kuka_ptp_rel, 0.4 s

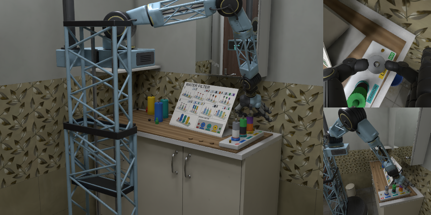R joints 65 73 29 94 49 10 -40, 694 -406 997, 55 19 -81, 39 -92 5, 32, tips 0 -30 158, 30 108 171, 0 26 160, -30 106 172. Torso joints 854. Base. Camera -1356 -1179 1493, 81 54 -20, 56 -83 0

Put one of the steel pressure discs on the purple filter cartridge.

PTP_REL {A1 -0.02, A2 0.14, A3 -0.04, A4 -0.16, A5 -0.04, A6 0.04, A7 -0.01}
GRIP(35.1)
SET_thumb({thumb_x 0.0, thumb_y -4.7, thumb_z 1.3})
SET_middle({middle_x 0.0, middle_y 6.9, middle_z 2.8})
SET_ring({ring_x 0.0, ring_y -2.4, ring_z 1.9})
